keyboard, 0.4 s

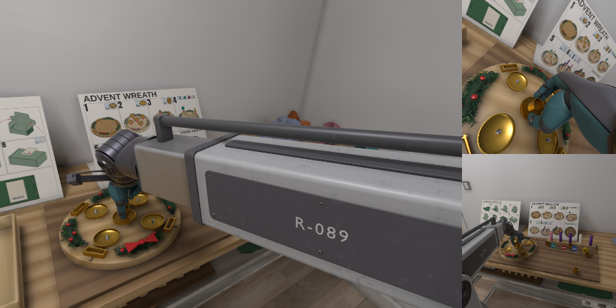R -230 423 525, 1 100 0, -37 1 93, 35, tips 15 23 122, 23 72 123, 6 73 123, -8 31 75, -18 31 68. Base. Camera 493, 4 43 90, 100 -10 0

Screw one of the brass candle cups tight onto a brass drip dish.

> d2 q40 ring 0 0 1 little 0 1 1
